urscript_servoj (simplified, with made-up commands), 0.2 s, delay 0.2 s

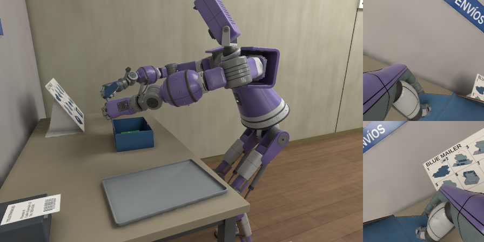R joints 105 48 -80 72 119 -21 32, 715 -161 998, 20 88 -44, 98 -22 0, 6, tips 15 32 123, 16 62 124, 6 43 73, -10 40 65. L joints 124 52 -112 83 119 -3 49, 698 174 996, 29 -85 -44, -95 -33 0, 2, tips 16 -35 123, 16 -60 123, 6 -43 73, -10 -40 65. Torso joints 388. Base. Camera 674 1148 1230, -26 -92 -29, -96 27 -1
right: servoj([1.8277, 0.8322, -1.3974, 1.2531, 2.0795, -0.3710, 0.5660])
right: rq_move(239)
right: set_thumb([0.015, 0.032, 0.123])
right: set_index([0.016, 0.062, 0.124])
right: set_middle([0.006, 0.043, 0.073])
right: set_ring([-0.010, 0.040, 0.065])
left: servoj([2.1590, 0.9088, -1.9472, 1.4476, 2.0848, -0.0568, 0.8515])
left: rq_move(251)
left: set_thumb([0.016, -0.035, 0.123])
left: set_index([0.016, -0.060, 0.123])
left: set_middle([0.006, -0.043, 0.073])
left: set_ring([-0.010, -0.040, 0.065])
set_torso([0.388])
set_base([0.000, 0.000, 0.0000])

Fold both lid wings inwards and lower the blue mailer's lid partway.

right: servoj([1.8276, 0.8313, -1.3979, 1.2519, 2.0779, -0.3701, 0.5673])
right: rq_move(222)
right: set_thumb([0.016, 0.027, 0.124])
right: set_index([0.015, 0.066, 0.125])
right: set_middle([0.006, 0.043, 0.074])
right: set_ring([-0.010, 0.040, 0.066])
left: servoj([2.1644, 0.9064, -1.9553, 1.4473, 2.0864, -0.0513, 0.8563])
left: rq_move(222)
left: set_thumb([0.015, -0.027, 0.124])
left: set_index([0.015, -0.067, 0.125])
left: set_middle([0.006, -0.043, 0.075])
left: set_ring([-0.010, -0.040, 0.066])
set_base([0.000, 0.000, 0.0001])
